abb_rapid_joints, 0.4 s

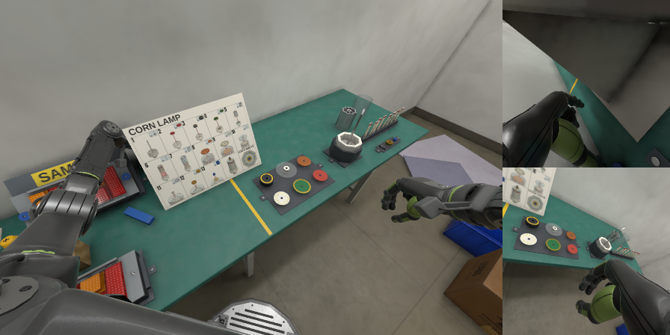R joints 66 81 -66 136 62 -66 47, 392 -266 205, 0 0 -100, 98 22 0, 16, tips 15 32 124, 23 62 125, 6 63 126, -10 40 66, -22 39 59. L joints 43 44 -12 44 74 -68 -92, 576 510 44, 27 21 -94, -56 83 2, 71, tips 16 12 123, 15 -105 124, 6 -43 74, -10 -41 66, -21 -39 60. Torso joints 452. Base. Head 12 48. Camera 100 17 615, 65 14 -75, 21 -98 0
T_ROB_R: MoveAbsJ [65.9,81.2,-65.7,136.4,61.8,-65.7,46.7], vmax, fine, tool0;
T_ROB_R: g_MoveTo 15.5;
T_ROB_R: Set_thumb [14.9,31.7,124.3];
T_ROB_R: Set_index [23.5,62.0,125.2];
T_ROB_R: Set_middle [6.3,62.5,125.6];
T_ROB_R: Set_ring [-10.0,40.0,66.1];
T_ROB_R: Set_little [-21.5,38.7,59.4];
T_ROB_L: MoveAbsJ [42.5,44.0,-11.9,44.3,73.9,-68.3,-92.3], vmax, fine, tool0;
T_ROB_L: g_MoveTo 71.1;
T_ROB_L: Set_thumb [15.9,12.2,122.9];
T_ROB_L: Set_index [15.4,-104.8,123.8];
T_ROB_L: Set_middle [6.1,-43.1,74.4];
T_ROB_L: Set_ring [-10.0,-40.6,66.1];
T_ROB_L: Set_little [-21.5,-39.4,59.5];
Set_torso [451.6];
Set_base [0.0,0.0,0.0];
Set_head [12.1,48.1];

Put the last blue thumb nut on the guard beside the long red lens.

T_ROB_R: g_MoveTo 16.0;
T_ROB_R: Set_thumb [14.9,31.9,124.5];
T_ROB_R: Set_index [23.4,61.8,125.1];
T_ROB_R: Set_middle [6.3,62.5,125.8];
T_ROB_R: Set_ring [-10.0,40.0,66.2];
T_ROB_R: Set_little [-21.3,38.6,59.3];
T_ROB_L: g_MoveTo 40.7;
T_ROB_L: Set_thumb [68.2,-90.4,82.6];
T_ROB_L: Set_index [26.6,-142.5,97.8];
T_ROB_L: Set_middle [3.9,-145.3,108.9];
T_ROB_L: Set_ring [-17.5,-123.0,111.2];
T_ROB_L: Set_little [-35.5,-90.1,100.5];
